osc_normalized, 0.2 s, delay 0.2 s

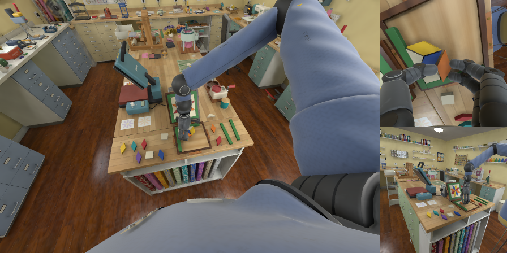R 579 -89 42, 0 0 -100, -92 39 0, 22, tips 0 -24 158, 15 21 161, -15 21 160. Base. Head -12 52. Camera 130 -21 719, 59 -13 -80, -22 -98 0

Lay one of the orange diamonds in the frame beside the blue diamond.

[0.014, -0.002, -0.040, 0.000, 0.000, 0.000, 0.90, 0.000, 0.000, 0.000, 0.000, 0.000, 0.000, 0.000, 0.000, 0.000, 0.000, 0.000, 0.000, 0.000, 0.000]
